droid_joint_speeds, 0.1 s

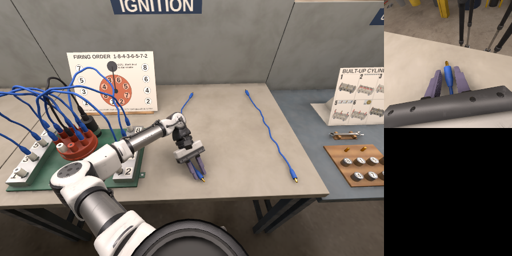R joints -58 75 102 101 -121 -94 -75, 580 -41 15, -65 -40 -65, -52 85 0, 28. Torso joints 663. Base. Head -2 47. Camera 250 -2 634, 68 -2 -73, -3 -100 0

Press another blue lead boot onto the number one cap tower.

[0.00, 0.00, 0.00, 0.00, 0.00, 0.00, 0.00, 1.00, 0.000, 0.000, 0.000, 0.00, 0.00, 0.00]
